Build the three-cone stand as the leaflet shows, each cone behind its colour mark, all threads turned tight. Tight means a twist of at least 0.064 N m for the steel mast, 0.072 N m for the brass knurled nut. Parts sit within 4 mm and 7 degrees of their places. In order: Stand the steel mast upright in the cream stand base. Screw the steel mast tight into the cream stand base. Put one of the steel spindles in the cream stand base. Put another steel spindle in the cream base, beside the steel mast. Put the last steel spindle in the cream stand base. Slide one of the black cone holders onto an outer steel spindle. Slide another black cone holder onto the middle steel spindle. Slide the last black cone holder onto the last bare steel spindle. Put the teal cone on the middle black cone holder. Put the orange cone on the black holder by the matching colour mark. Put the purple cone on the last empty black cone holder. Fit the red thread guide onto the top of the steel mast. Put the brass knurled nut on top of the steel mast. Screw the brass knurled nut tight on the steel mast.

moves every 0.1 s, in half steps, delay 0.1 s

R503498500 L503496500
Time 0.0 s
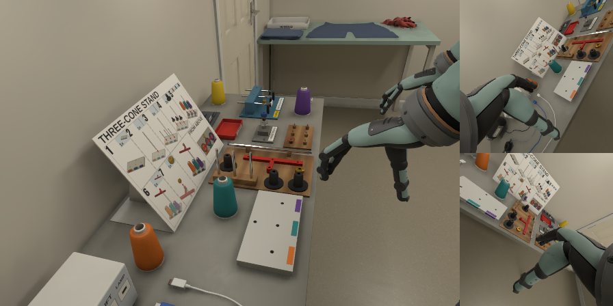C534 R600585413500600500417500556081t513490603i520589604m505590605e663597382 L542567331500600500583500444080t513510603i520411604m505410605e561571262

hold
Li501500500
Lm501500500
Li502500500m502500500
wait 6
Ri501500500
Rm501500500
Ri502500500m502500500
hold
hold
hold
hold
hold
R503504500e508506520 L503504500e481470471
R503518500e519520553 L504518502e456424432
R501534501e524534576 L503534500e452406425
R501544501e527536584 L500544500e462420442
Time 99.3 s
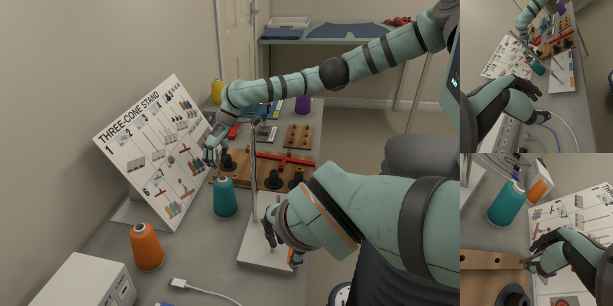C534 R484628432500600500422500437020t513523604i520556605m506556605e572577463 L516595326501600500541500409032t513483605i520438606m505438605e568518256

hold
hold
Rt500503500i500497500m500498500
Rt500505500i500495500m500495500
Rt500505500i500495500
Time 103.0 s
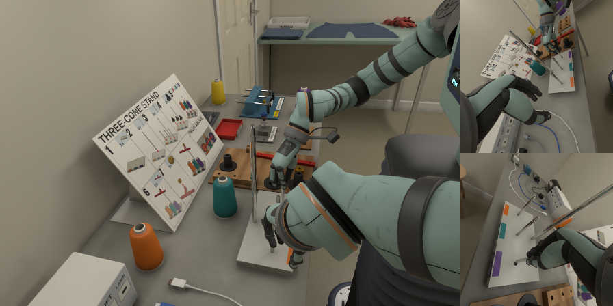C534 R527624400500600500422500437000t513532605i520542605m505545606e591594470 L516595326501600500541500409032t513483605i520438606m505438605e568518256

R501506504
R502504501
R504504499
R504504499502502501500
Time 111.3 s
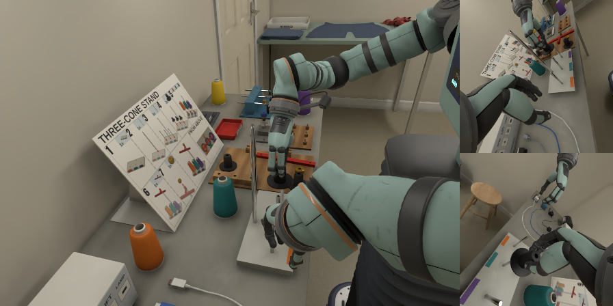C534 R522599381501600500456501410019t513524604i520554605m506556605e570576463 L516595326501600500541500409032t513483605i520438606m505438605e568518256

R477518417e480500420
R479518431
R484514448
R488508468
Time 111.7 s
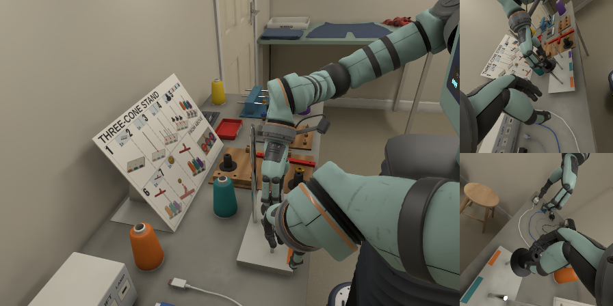C534 R517604364501600501456501410019t513524604i520554605m506556605e565575446 L516595326501600500541500409032t513483605i520438606m505438605e568518256

R497502489
R502500499501500502500
hold
hold
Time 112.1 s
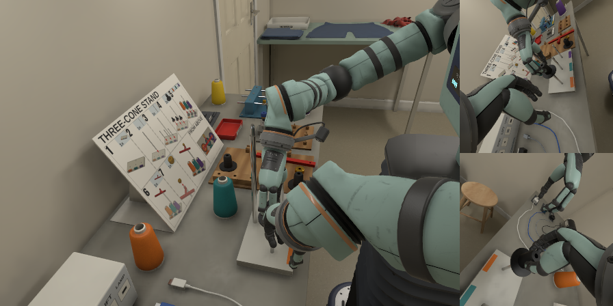C534 R516605361500600501456501410019t513524604i520554605m506556605e565575441 L516594326501600500541500409032t513483605i520438606m505438605e568518256

R503502503497500503500
R503508503
R503510503t502512497
R502512501
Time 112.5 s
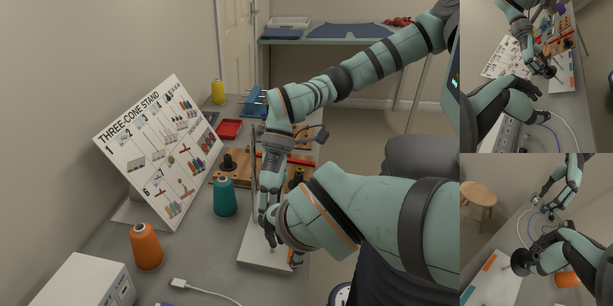C534 R516606361499600500456499410019t513524604i520554605m506556605e565576442 L516595326501600500541500409032t513483605i520438606m505438605e568518256

R502524501
R502540501
R502554501
R503560503
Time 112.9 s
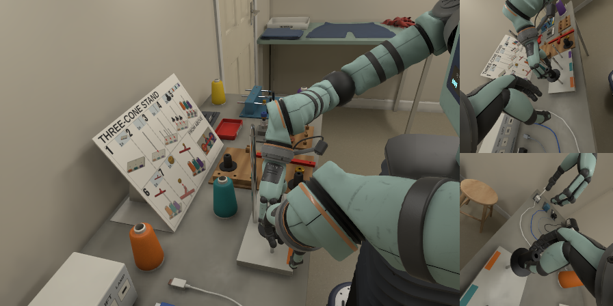C534 R516614361499600500456499410019t513524604i520554605m506556605e567579441 L516595326501600500541500409032t513483605i520438606m505438605e568518256

R503562503
R502560501
R502546501
R502532501
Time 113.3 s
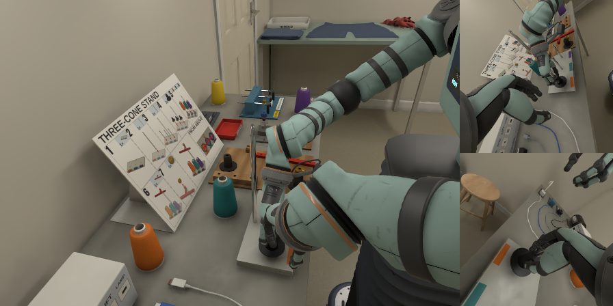C534 R516628361499600500456499410019t513524604i520554605m506556605e571584439 L516595326501600500541500409032t513483605i520438606m505438605e568518256

R502516501
hold
hold
Rt501506499i499497499m500497499
Rt500499500i500499500m500499500
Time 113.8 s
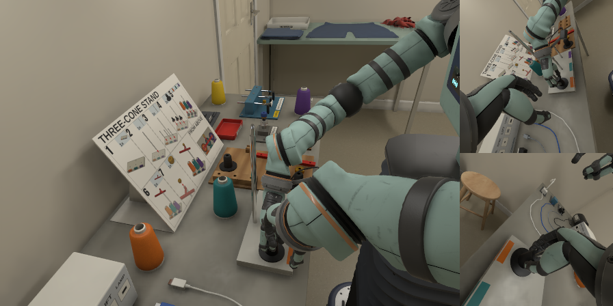C534 R516631361499600499456499410019t513523604i520554605m506556605e572586438 L516595326501600500541500409032t513483605i520438606m505438605e568518256

Ri500501500m500501500
Rt500499500i500502500m500502500
Rt500498500i500503500m500503500
Rt500497500i500503500m500503500
Rt500492500i500509500m500508500
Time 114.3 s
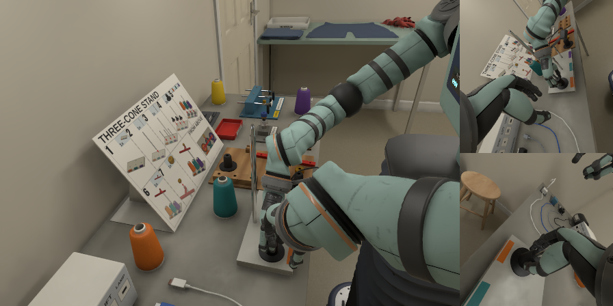C534 R516631361499600500456499410024t513521605i520557605m506558605e572586438 L516595326501600500541500409032t513483605i520438606m505438605e568518256

Rt500492500
Rt500494500
hold
Rm499501500
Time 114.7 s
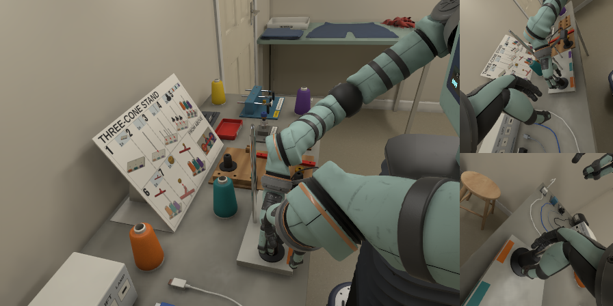C534 R516631361499600500456499410040t513513605i520565605m506565605e572586438 L516595326501600500541500409032t513483605i520438606m505438605e568518256

hold
R502482501
R502458501
R503434503500506500500
R506414505500514500500
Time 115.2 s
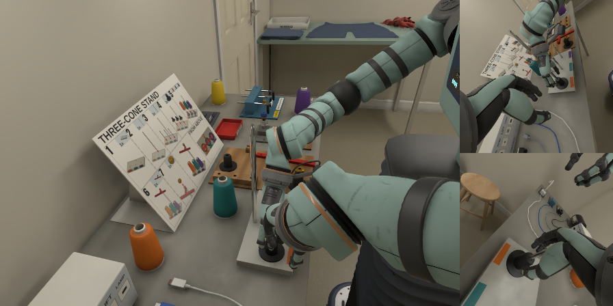C534 R516625361499600500455499411040t513513605i520565605m505566605e571585439 L516595326501600500541500409032t513483605i520438606m505438605e568518256

R515412516500520500500
R528422537499524498500
R543442558499522498500
R553466578500520500500
